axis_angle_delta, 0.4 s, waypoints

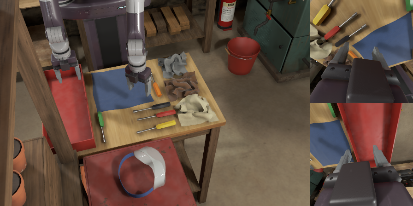R 416 -218 956, -1 0 -100, 0 -100 0, 68. L 519 59 909, 0 0 -100, -68 -74 0, 73. Base. Camera 1479 -89 1874, -66 15 -74, 25 97 -3

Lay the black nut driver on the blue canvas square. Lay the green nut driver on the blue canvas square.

right position: 5.8 3.7 -2.5; rotation: 0.53 -0.85 0.00 0.5; gripper: 6.2
left position: 1.3 2.6 -0.9; rotation: 0.01 -0.01 -1.00 18.7; gripper: 6.8
base: 0.0 0.0 0.0
